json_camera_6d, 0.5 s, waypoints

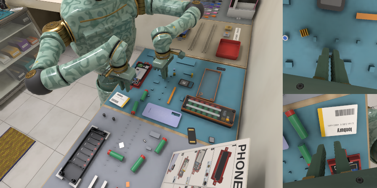R -72 -26 726, 9 62 78, -89 -30 34, 17. L 119 -92 819, 18 67 72, -56 67 -48, 6. Base. Camera 610, -9 -63 -77
{"right": {"position": [-0.072, -0.026, 0.726], "rotation": [-0.440, 0.730, -0.523, -0.893, -0.296, 0.338], "gripper": 0.017}, "left": {"position": [0.119, -0.092, 0.819], "rotation": [0.806, 0.324, -0.495, -0.564, 0.671, -0.480], "gripper": 0.006}, "base": [0.000, 0.000, 0.000]}

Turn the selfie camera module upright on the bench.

{"right": {"position": [-0.072, -0.026, 0.726], "rotation": [-0.441, 0.730, -0.523, -0.892, -0.293, 0.344], "gripper": 0.017}, "left": {"position": [0.121, -0.090, 0.822], "rotation": [0.828, 0.470, -0.307, -0.561, 0.672, -0.483], "gripper": 0.006}, "base": [0.000, 0.000, 0.000]}
